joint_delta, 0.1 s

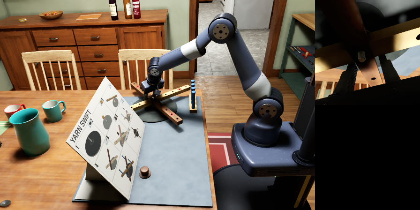R joints 21 40 79 -21 45 50, 548 -252 67, 21 -35 -91, 85 53 0, 43. Torso joints 346. Base. Camera 470 852 721, 3 -84 -54, -100 0 -6

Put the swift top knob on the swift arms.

R497487503502510499500 B500500500
